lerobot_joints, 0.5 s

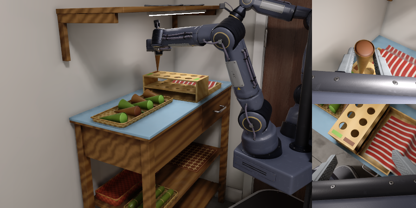R joints -62 15 -26 73 6 73 -26, 413 42 251, 29 51 -81, 87 -49 0, 110. L joints 25 7 13 84 48 45 -80, 582 277 225, 80 -52 -31, -55 -84 0, 37. Torso joints 264. Base. Camera -595 1133 412, 78 -55 -30, -59 -81 -2
{"right_j1.pos": -62.0, "right_j2.pos": 14.5, "right_j3.pos": -25.9, "right_j4.pos": 73.2, "right_j5.pos": 5.7, "right_j6.pos": 73.0, "right_j7.pos": -26.4, "right_grip.pos": 100, "left_j1.pos": 24.8, "left_j2.pos": 7.2, "left_j3.pos": 12.7, "left_j4.pos": 84.2, "left_j5.pos": 48.4, "left_j6.pos": 45.0, "left_j7.pos": -79.5, "left_grip.pos": 33, "t1.pos": 264.2, "forward.pos": 0.0, "left.pos": 0.0, "turn_left.pos": 0.0}

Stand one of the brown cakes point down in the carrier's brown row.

{"right_j1.pos": -62.0, "right_j2.pos": 14.4, "right_j3.pos": -25.9, "right_j4.pos": 73.3, "right_j5.pos": 5.7, "right_j6.pos": 73.0, "right_j7.pos": -26.4, "right_grip.pos": 100, "left_j1.pos": 25.6, "left_j2.pos": 12.8, "left_j3.pos": 19.0, "left_j4.pos": 80.5, "left_j5.pos": 47.7, "left_j6.pos": 47.1, "left_j7.pos": -81.2, "left_grip.pos": 32, "t1.pos": 264.5, "forward.pos": 0.0, "left.pos": -0.1, "turn_left.pos": 0.0}
